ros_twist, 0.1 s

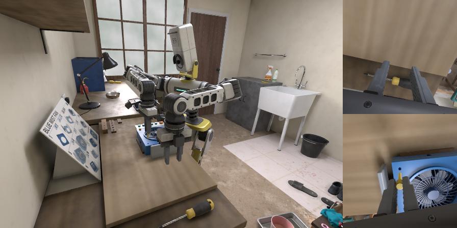R 472 41 154, 0 0 -100, -39 -92 0, 11. L 582 267 151, 1 0 -100, -86 50 -1, 37. Base. Camera 990 535 514, -77 -53 -36, -58 82 3

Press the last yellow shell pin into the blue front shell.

right_twist: {linear: {x: -0.005, y: 0.005, z: -0.009}, angular: {x: 0.00, y: 0.00, z: 0.00}}
right_gripper: {position: 0.000}
left_twist: {linear: {x: 0.000, y: 0.000, z: 0.000}, angular: {x: 0.00, y: 0.00, z: 0.00}}
left_gripper: {position: 0.037}
cmd_vel: {linear: {x: 0.000, y: 0.000}, angular: {z: 0.00}}
